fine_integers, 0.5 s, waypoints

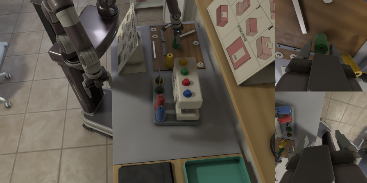R 275 -327 377, 0 0 -100, -64 -76 0, 94. L 439 415 87, 12 7 -99, 51 -86 0, 63. Base. Camera 696 -778 1226, -25 49 -83, 92 39 -5
27510,-32702,37742,-29478,10772,-33,9400,43876,41526,8657,-29870,-8218,-2129,6252,0,0,0

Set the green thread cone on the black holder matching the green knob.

27496,-32738,37731,-29536,10640,-31,9400,43866,41511,8693,-29901,-8075,-2028,4053,1,3,-1
